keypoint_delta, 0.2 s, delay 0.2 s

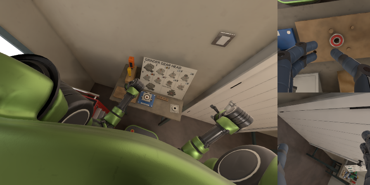R 544 676 171, 59 64 48, 50 -77 41, 126, tips 0 -75 146, 12 74 147, -12 74 147. L -69 846 365, 0 100 0, -86 0 50, 23, tips 0 21 146, 12 -19 147, -12 -19 146. Base. Head 20 66. Camera 918, 0 91 41, 100 0 0

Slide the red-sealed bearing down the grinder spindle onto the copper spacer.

R500500500i500500500m500500500 L472510505500499492498500509t500500500i500500500m500500500
